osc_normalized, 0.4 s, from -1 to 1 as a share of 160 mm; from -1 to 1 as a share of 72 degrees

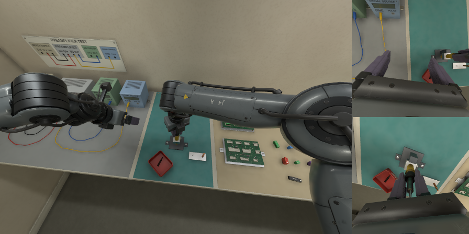R 522 35 133, 0 0 -100, 50 -87 0, 24. L 511 247 233, 49 -10 -86, -20 -98 0, 94. Camera 232 8 665, 58 6 -81, 11 -99 0

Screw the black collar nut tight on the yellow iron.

[-0.005, -0.002, 0.001, -0.001, -0.001, -0.477, 1.00, 0.000, 0.000, 0.000, 0.000, 0.000, 0.000, -0.99]
